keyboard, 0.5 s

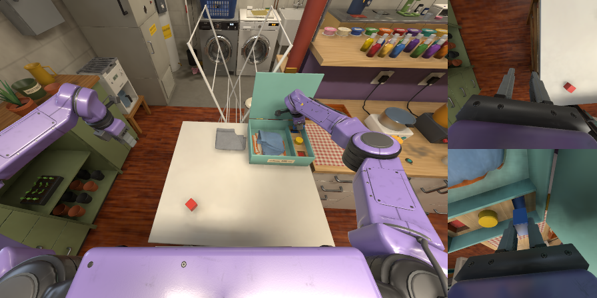R 404 580 562, 47 87 16, 4 -20 98, 25. L -374 458 357, 4 99 13, 95 1 -31, 33. Base. Head 0 55. Camera 687, 0 82 57, 100 0 0

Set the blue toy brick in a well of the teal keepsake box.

R> d1 f8 w2 x25
